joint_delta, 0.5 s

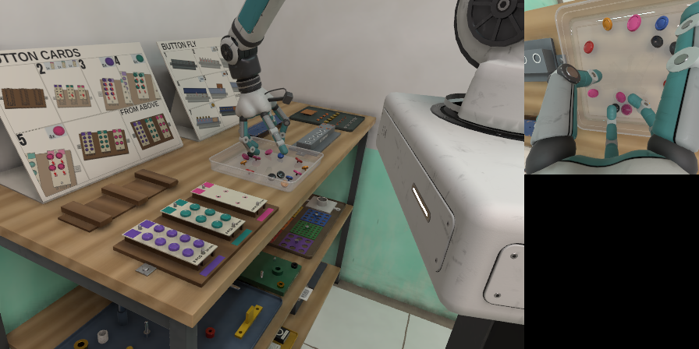R joints 54 61 73 -22 56 -53, 355 -543 52, -33 -7 -94, 92 20 -34, 57, tips 0 -37 147, 111 -36 130, 21 29 146, -21 30 146, -112 -36 129. Torso joints 780. Base. Camera 264 410 393, 9 -91 -41, -99 -13 8

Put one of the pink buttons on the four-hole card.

R500525453451535489499t500501500i502499499m500500500r500500500l500500500
